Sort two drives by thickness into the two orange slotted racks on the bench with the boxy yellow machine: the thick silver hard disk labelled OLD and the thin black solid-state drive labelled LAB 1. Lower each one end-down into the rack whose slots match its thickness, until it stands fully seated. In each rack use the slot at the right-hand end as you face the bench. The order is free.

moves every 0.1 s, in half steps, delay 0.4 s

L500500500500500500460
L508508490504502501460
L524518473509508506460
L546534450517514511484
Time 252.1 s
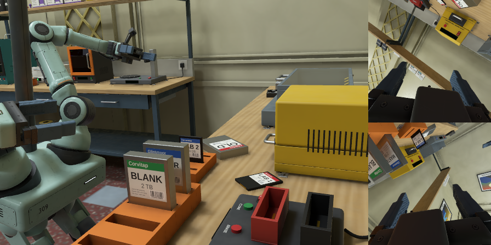C515 R434538418578507562442471576094e360490435 L460518572564507423571534562094e362496575

L565550429526520517500
L577560415531524519500
L582566408536526519500
L584568404536526517500
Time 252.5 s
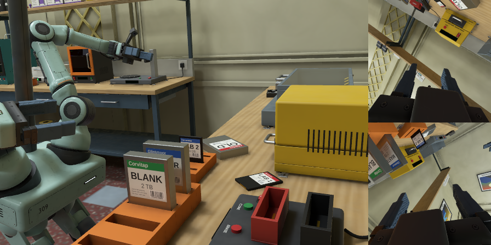C515 R434538418578507562442471576094e360490435 L461519570562510422572533561046e363495575

L584570404535524514500
L584570404536524512500
L586570405535522510500
L586570405536522508500
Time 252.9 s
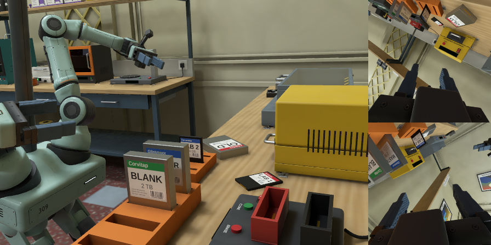C515 R434538418578507562442471576094e360490435 L473528557550528418576530557047e376491576

L586570405536520506500
L586568405535518503500
L585568407536516502500
L585568407534514501500
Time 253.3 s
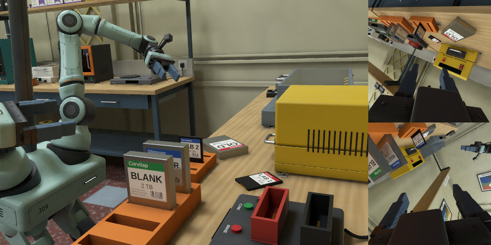C515 R434538418578507562442471576094e360490435 L486539542537547420582525552047e393487575

L585568407534512501500
L585568407535512499500
L585566407535510499500
L585566407533510498500
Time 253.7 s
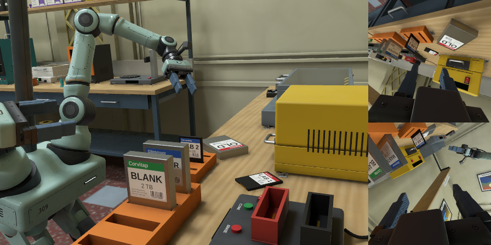C515 R434538418578507562442471576094e360490435 L500550527527563428586517547047e411487572

L584564409531508497500
L576558418529506499500
L564548433522506498500
L542532454516504498500
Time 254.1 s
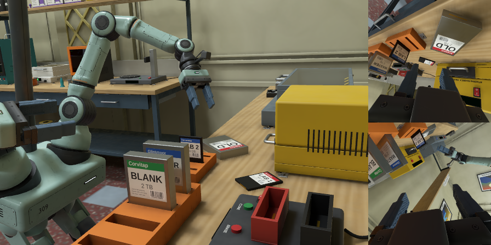C515 R434538418578507562442471576094e360490435 L513561512522576439589509544047e429491566

L522518477
hold
L503502499
hold
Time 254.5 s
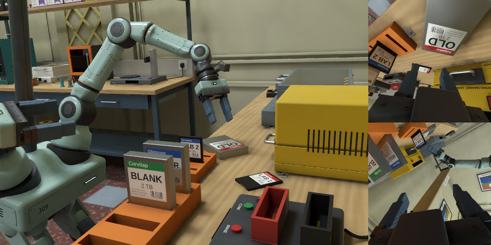C515 R434538418578507562442471576094e360490435 L524570499521584450591502541047e444498557

hold
L507520488
L512544475
L521570459
L524586451
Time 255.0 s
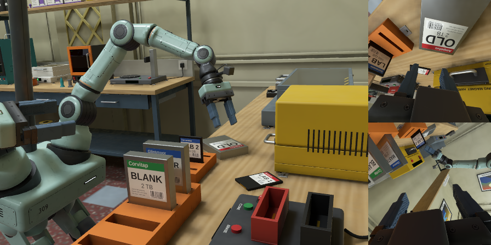C515 R434538418578507562442471576094e360490435 L526571497521585452592500540047e448500554

L524586451
L520580456
L511562472
L501546492502502501500
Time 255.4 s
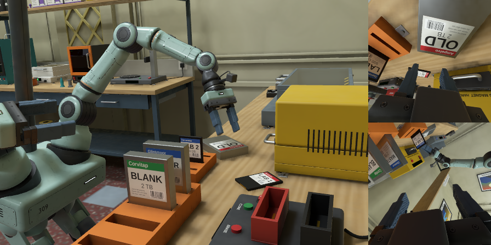C515 R434538418578507562442471576094e360490435 L528578494521585452592500540047e451502552

L483528515504512501500
L468514532508522501500
L455506547512534503500
L446506558514540503500
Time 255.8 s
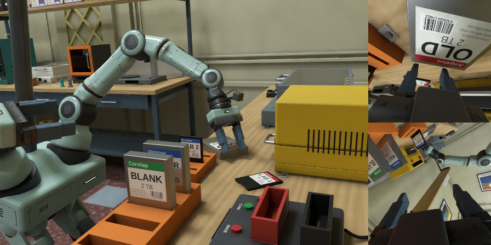C515 R434538418578507562442471576094e360490435 L531590487521585452592500540047e457509546

L445506566516546504500
L448508576516546504500
L451506579516548502500
L456506582516548502500
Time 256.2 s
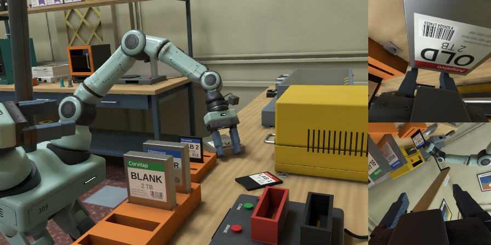C515 R434538418578507562442471576094e360490435 L526592491515587453596499529046e457509548

L461506586517548500500
L466506585518548499500
L471506588518546499500
L478506588517546496500
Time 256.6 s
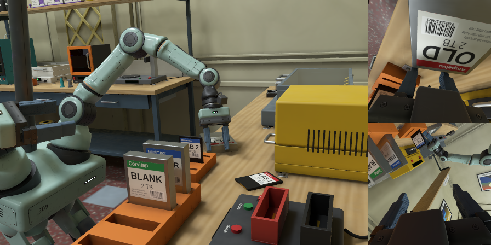C515 R434538418578507562442471576094e360490435 L519592501503591458600500505046e455507552

L483504590517546496500
L489506592515548495500
L494504590515548495500
L499502588513548494500
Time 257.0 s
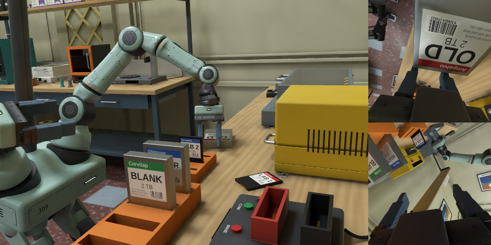C515 R434538418578507562442471576094e360490435 L513593513494594466598500480046e454505556

L505502588514546493500
L511502586514546493500
L516502584513544490500
L519502581513544490500
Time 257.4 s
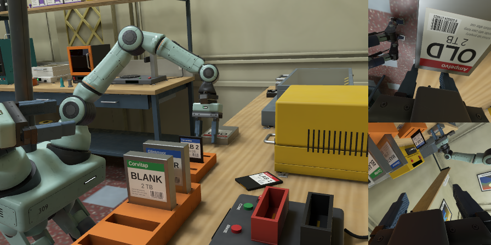C515 R434538418578507562442471576094e360490435 L511593527489596476590500456046e453505559

L523504576510540491500
L524502568508538490500
L526502560507532492500
L524498553505528493500
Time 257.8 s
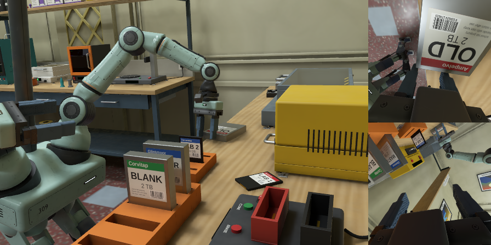C515 R434538418578507562442471576094e360490435 L513593540488598485577500436047e453505561

L515476532504520495500
L507452516504512495500
L518432509509504489500
L538428513515502480500
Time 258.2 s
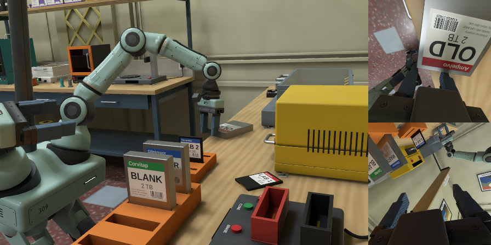C515 R434538418578507562442471576094e360490435 L516593551491599492562500422047e453506563

L563438530521500470500
L582450542525500465500
L592458550527500459500
L598460552528500457500
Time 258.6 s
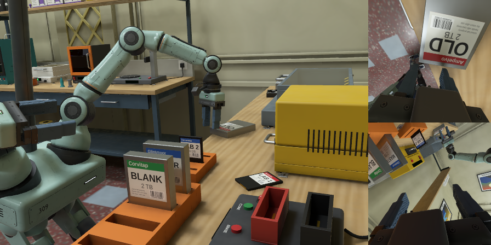C515 R434538418578507562442471576094e360490435 L519587554494600496557500418047e452505563

L599462553528500457500
L598462552527500459500
L585468545524500467500
L569472537519500473500
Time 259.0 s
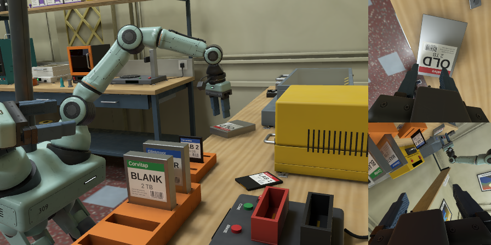C515 R434538418578507562442471576094e360490435 L531578560513599509557500418047e451504562

L543482522514500482500
hold
L509496504
hold
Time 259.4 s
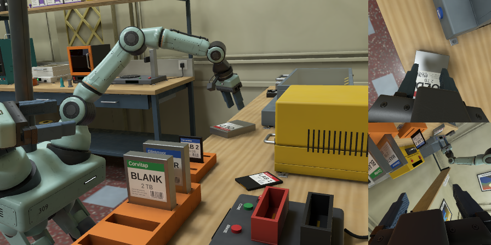C515 R434538418578507562442471576094e360490435 L546573568533592522557500418047e453505560

hold
hold
R507506525492498503476 L513522505500500500522
R516510552483494504500 L526546510500498500500
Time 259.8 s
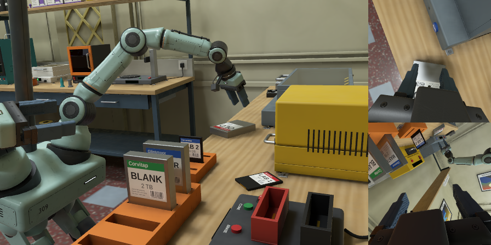C515 R434538418578507562442471576094e360490435 L550571570539588526557500418047e454506559

R531516588472490506500 L542574519501498498500
R546518611463488507500 L549588522
R558516623457486506500 L547588523501498498500
R568514625451486504500 L539580520
R576510621451488500500 L522562511
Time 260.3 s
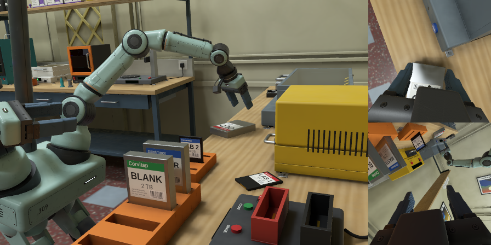C515 R435539422577511563441474576070e359490436 L552575571538588526557500418069e455508559

R585508616452488496500 L503544499500504500500
R591504612452490491500 L481524477500512500500e486482507
R596504610452492490500 L465512458500520500500
R599504609452494485500 L451506444500526500500
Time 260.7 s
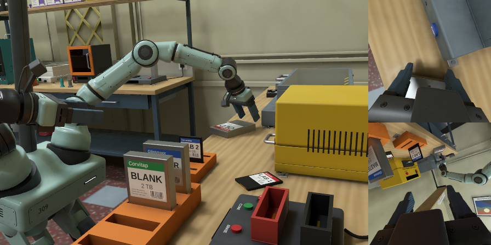C515 R445542441571528564436490576070e354487443 L559588574539588527558500418069e463517559

R599504607453494483500 L442508436499530502500
R600506605454496479500 L436510433501532503500
R601508603455498478500 L435508437501532503500
R596514603456500476500 L434506443501530503500
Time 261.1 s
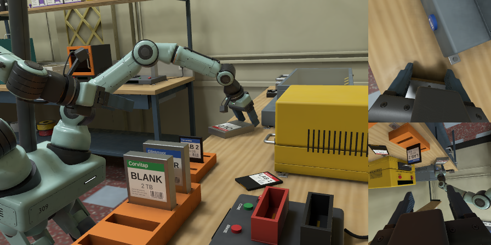C515 R459543458569542559432512572070e353487445 L558591572541588525553499415068e463517559

R590518603457502474500 L440502450499526502500
R584524603457504472500 L459484468
R577530604458506470500 L482462486
R570534606458508470500 L506436513499500504500
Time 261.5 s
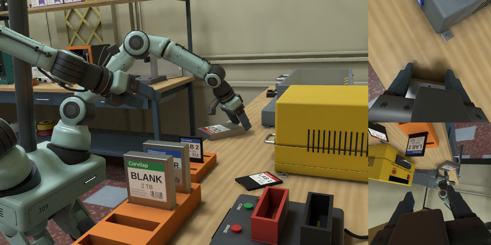C515 R475544475572549549432536564070e361487442 L549592563545587519539500408068e456509560

R563538607459510468500 L517420539499492502500
R554546608461512469500 L522418569501484503500
R544554610461514469500e650560552 L523424589501478503500
R535562611461514467500e649566575 L523428604500476500500
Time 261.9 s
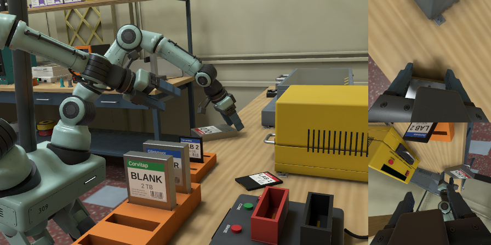C515 R488549490580548536440559554070e377490439 L543589558546588514530500405069e451503561

R526568612463516468500e641574600 L521432608500476500500
R517574613463518468500 L521432610500478500500
R506578614464520471500 L518436604500480500500
R496580613464520471500 L516444588500484500500
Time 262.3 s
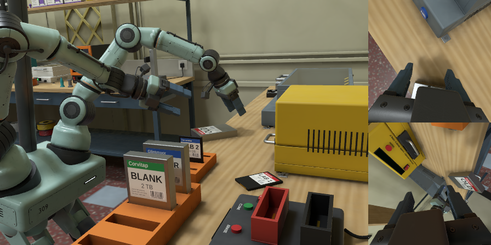C515 R496555507589540521454579542070e398497442 L546576568544588518538500407069e449502563

R488582611466520471500 L512456567501488498500
R483584607468520472500 L508474540
R476586607470520473500 L504486521
R472586603471520475500 L501496507500498500500
